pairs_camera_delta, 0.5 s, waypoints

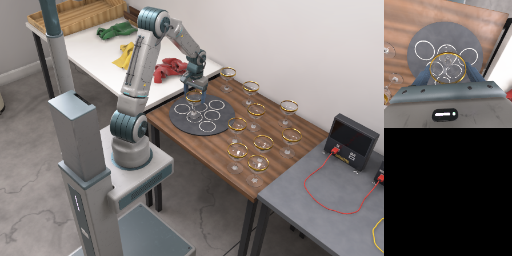R 13 -145 1846, -3 75 66, -84 -37 39, 83. Base. Camera 1220, 3 -76 -65

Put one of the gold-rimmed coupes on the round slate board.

position x=+4 y=+14 z=+11 rotation rx=-0.5 ry=+0.0 rz=+0.0 grip=-10 | base forward=+0 left=+0 turn_left=+0.0
